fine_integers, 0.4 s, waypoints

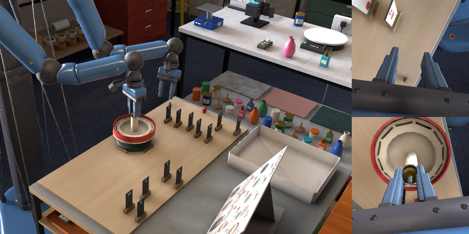R 505 121 159, 1 1 -100, -97 26 -1, 23. L 456 391 103, 9 -33 -94, -97 -26 0, 41. Base. Camera 1454 -961 1066, -48 69 -54, 80 60 6
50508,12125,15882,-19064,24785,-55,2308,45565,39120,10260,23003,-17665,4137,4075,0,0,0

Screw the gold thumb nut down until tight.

50400,11996,15847,-7250,30462,31,8,45499,39066,10317,23008,-17671,4140,4076,8,-2,-1
